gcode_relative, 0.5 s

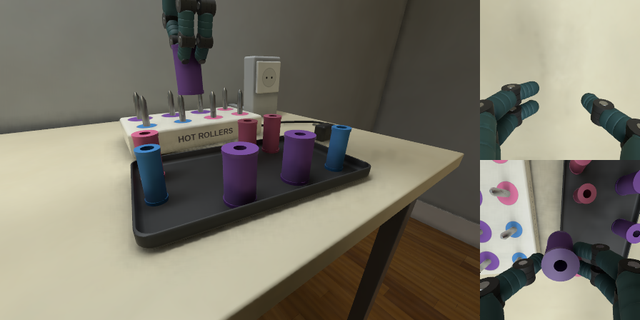R 478 -161 961, -1 -1 -100, -100 1 1, 29, tips 0 -25 145, 12 22 146, -12 22 147. L 454 268 950, 0 -2 -100, 100 0 0, 46, tips 0 32 146, 12 -31 147, -12 -31 147. Base. Head -33 24. Camera 173 -50 939, 77 -50 -41, -55 -84 0

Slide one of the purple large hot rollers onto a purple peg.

T1 G91 G1 X85.4 Y-6.7 Z14.5 A0.0 B0.0 C0.0 S14.4
T1 M100 (middle) 0.0 -1.6 -0.9
T2 G91 G1 X0.0 Y0.0 Z0.0 A0.0 B0.0 C0.0 S45.9
